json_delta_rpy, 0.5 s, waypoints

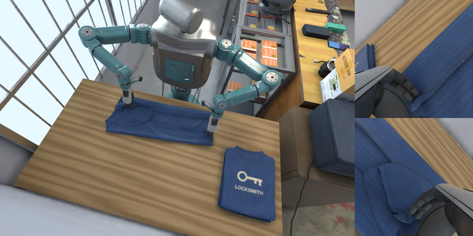R 403 -247 55, -33 -3 -94, 94 10 -33, 42, tips 15 18 124, 21 75 125, 4 76 125. L 454 267 32, -24 -3 -97, -97 -10 24, 43, tips 15 -18 125, 21 -75 126, 4 -76 125. Base. Camera 992 159 1045, -48 -8 -87, -24 97 4

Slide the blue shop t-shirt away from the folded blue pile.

{"right": {"position": {"x": 31.6, "y": -4.1, "z": 58.1}, "rotation": {"roll": 0.6, "pitch": -6.6, "yaw": -0.1}, "thumb": {"thumb_x": -0.1, "thumb_y": -0.1, "thumb_z": -0.1}, "index": {"index_x": -0.1, "index_y": -0.2, "index_z": 0.0}, "middle": {"middle_x": 0.7, "middle_y": 0.1, "middle_z": 0.2}}, "left": {"position": {"x": 7.5, "y": 0.9, "z": 38.9}, "rotation": {"roll": 0.3, "pitch": -3.6, "yaw": 0.0}, "thumb": {"thumb_x": 0.2, "thumb_y": 0.1, "thumb_z": -0.1}, "index": {"index_x": 0.2, "index_y": 0.3, "index_z": 0.5}, "middle": {"middle_x": 0.3, "middle_y": -0.2, "middle_z": -0.4}}}
